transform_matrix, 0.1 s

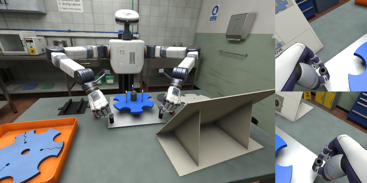R 645 -137 50, -10 36 -93, 96 26 0, 8, tips 15 30 125, 15 63 126, 7 43 74, -10 40 66, -22 39 60. L 642 130 49, -10 -36 -93, -97 26 0, 8, tips 15 -29 125, 15 -62 126, 7 -43 74, -10 -40 66, -22 -39 60. Base. Camera 1155 -98 420, -89 16 -44, 17 99 3
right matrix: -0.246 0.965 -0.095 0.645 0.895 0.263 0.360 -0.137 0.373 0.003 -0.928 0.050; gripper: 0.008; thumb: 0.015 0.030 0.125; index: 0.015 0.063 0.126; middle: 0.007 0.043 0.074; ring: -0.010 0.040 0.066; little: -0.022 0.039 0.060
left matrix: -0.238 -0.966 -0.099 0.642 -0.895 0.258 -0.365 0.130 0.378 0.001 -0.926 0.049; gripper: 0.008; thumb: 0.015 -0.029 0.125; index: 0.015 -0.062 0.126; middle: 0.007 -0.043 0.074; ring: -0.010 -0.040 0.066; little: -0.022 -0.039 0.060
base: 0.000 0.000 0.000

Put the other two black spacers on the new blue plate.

right matrix: -0.245 0.965 -0.096 0.645 0.895 0.263 0.360 -0.137 0.372 0.002 -0.928 0.049; gripper: 0.000; thumb: 0.016 0.040 0.122; index: 0.016 0.054 0.123; middle: 0.007 0.043 0.071; ring: -0.010 0.040 0.063; little: -0.021 0.039 0.057
left matrix: -0.238 -0.966 -0.099 0.642 -0.895 0.258 -0.365 0.130 0.378 0.002 -0.926 0.049; gripper: 0.000; thumb: 0.015 -0.033 0.124; index: 0.016 -0.057 0.124; little: -0.021 -0.039 0.059
